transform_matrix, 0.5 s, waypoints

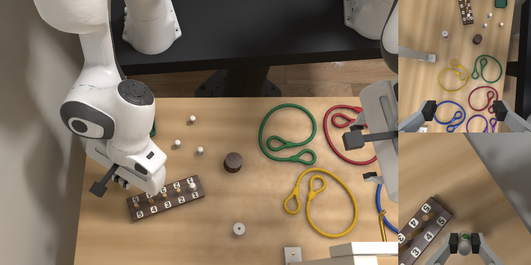R 554 -436 839, 37 -27 -89, -59 -81 0, 18. L 597 47 1078, -5 -37 -93, -100 -5 7, 80. Camera 780 -267 1688, -37 3 -93, 8 100 0
right matrix: 0.723 -0.585 0.367 0.554 -0.520 -0.811 -0.269 -0.436 0.455 0.004 -0.890 0.839; gripper: 0.018
left matrix: 0.077 -0.996 -0.047 0.597 -0.928 -0.054 -0.368 0.047 0.364 0.071 -0.928 1.078; gripper: 0.080

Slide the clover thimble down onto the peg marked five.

right matrix: 0.684 -0.637 0.355 0.610 -0.567 -0.771 -0.291 -0.408 0.459 -0.002 -0.888 0.853; gripper: 0.009
left matrix: 0.076 -0.996 -0.046 0.597 -0.928 -0.054 -0.369 0.047 0.365 0.071 -0.928 1.078
